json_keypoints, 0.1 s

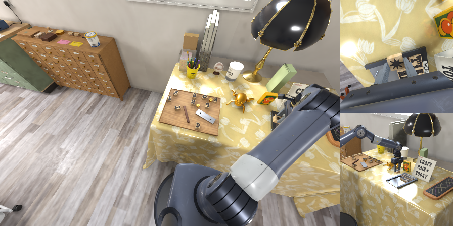R 583 -367 84, 1 1 -100, 99 -14 1, 41. Base. Camera 10 171 751, 54 15 -83, 26 -96 0
{"arm": {"points": [582.2, -367.9, 204.2, 552.9, -363.0, 84.0, 613.3, -371.3, 84.4]}, "base": [0.0, 0.0, 0.000]}

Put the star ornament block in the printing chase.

{"arm": {"points": [580.6, -394.4, 202.5, 554.4, -391.2, 82.3, 608.9, -397.9, 82.8]}, "base": [-0.1, -0.2, 0.000]}
